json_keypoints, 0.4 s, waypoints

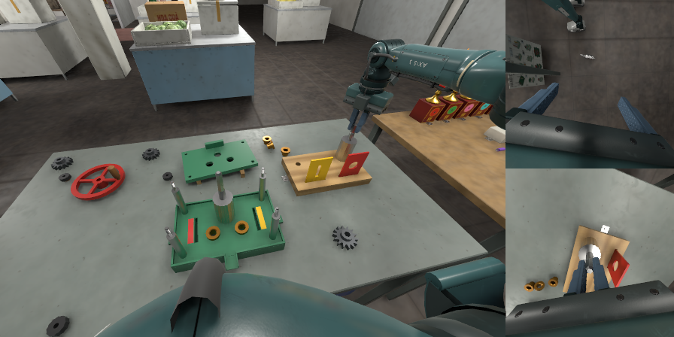R 569 -445 958, -1 0 -100, -86 -51 1, 13. L -60 692 832, -9 -29 -95, -96 26 1, 110. Base. Head -12 45. Camera 109 -16 1303, 70 -14 -70, -20 -98 0
{"right": {"points": [569.9, -445.1, 1078.3, 583.5, -436.9, 958.2, 555.1, -453.7, 958.4]}, "left": {"points": [-49.1, 726.4, 946.6, -122.7, 709.1, 833.0, 2.8, 674.9, 831.3]}, "base": [0.0, 0.0, 0.000], "head": [-0.202, 0.780]}

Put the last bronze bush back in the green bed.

{"right": {"points": [570.2, -445.3, 1095.3, 578.3, -440.3, 975.3, 561.1, -450.5, 975.3]}, "left": {"points": [-49.1, 726.4, 946.6, -122.7, 709.0, 833.0, 2.7, 674.9, 831.3]}}
